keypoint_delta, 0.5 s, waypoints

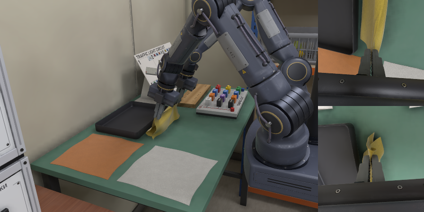R 66 450 1214, -27 95 14, 85 31 -42, 4. L -25 450 1040, -27 95 14, 85 30 -42, 2. Base. Camera 550, -2 37 93, 100 4 0

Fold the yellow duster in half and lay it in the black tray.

R542531481499500499507502495 L540532480502499499509503495 B500500500
